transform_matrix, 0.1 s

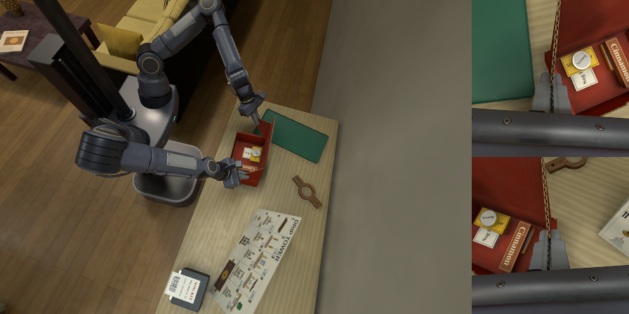R 588 -171 175, 62 30 -72, 43 -90 0, 2. L 585 104 175, 49 -23 -84, -43 -90 0, 2. Base. Camera 590 -475 1027, -7 40 -91, 97 24 4
right matrix: 0.650 0.433 0.624 0.588 0.314 -0.901 0.298 -0.171 0.692 0.002 -0.722 0.175; gripper: 0.002
left matrix: 0.757 -0.430 0.492 0.585 -0.361 -0.903 -0.233 0.104 0.544 -0.001 -0.839 0.175; gripper: 0.002
base: 0.000 0.000 0.000

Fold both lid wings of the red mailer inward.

right matrix: 0.692 0.286 0.663 0.585 0.208 -0.958 0.196 -0.160 0.691 0.002 -0.723 0.175; gripper: 0.000
left matrix: 0.806 -0.279 0.523 0.581 -0.235 -0.960 -0.151 0.093 0.544 -0.001 -0.839 0.175; gripper: 0.000
